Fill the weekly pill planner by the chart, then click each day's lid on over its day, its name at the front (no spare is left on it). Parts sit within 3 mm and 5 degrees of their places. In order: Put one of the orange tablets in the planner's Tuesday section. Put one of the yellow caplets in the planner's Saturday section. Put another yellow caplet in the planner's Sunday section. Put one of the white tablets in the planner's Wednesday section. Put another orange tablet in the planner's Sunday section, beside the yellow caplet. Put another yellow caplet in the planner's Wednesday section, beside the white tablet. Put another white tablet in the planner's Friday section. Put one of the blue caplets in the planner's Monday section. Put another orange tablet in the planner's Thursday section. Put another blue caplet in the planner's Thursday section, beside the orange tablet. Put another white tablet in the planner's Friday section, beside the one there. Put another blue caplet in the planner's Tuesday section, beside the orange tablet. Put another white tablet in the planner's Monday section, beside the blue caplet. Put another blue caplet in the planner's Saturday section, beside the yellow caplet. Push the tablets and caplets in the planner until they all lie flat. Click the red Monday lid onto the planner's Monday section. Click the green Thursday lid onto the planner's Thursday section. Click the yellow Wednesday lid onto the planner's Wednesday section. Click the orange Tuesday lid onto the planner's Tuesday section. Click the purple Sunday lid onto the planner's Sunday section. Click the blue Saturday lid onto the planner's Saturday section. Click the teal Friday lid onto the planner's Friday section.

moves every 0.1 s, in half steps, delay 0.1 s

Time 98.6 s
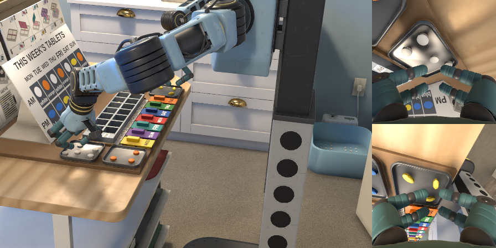C525 R495668674502596472600500507016t519484609i519516609m481516609r481484609e550587733 L431667569474592530425500434019t519518609i519482609m481482609r481517609e484584494

R502518500 L502518500
hold
hold
hold
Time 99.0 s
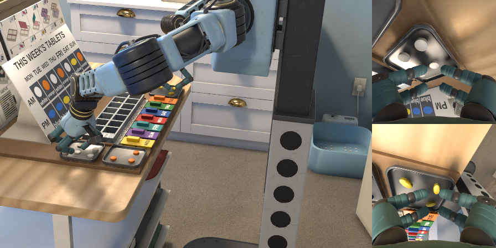C525 R495671674502596472600500507016t519484609i519516609m481516609r481484609e549589733 L431670569474592530425500434020t519518609i519482609m481482609r481518609e483585495

hold
R500500500t500505500i500495500m500495500r500505500 Lt500495500i500505500m500504500r500495500
L502498498
Rt500505500i500495500m500495500r500505500 Lt500495500i500505500m500504500
R500498498t500505500i500495500m500495500r500505500 Lt500495500i500505500m500504500r500495500
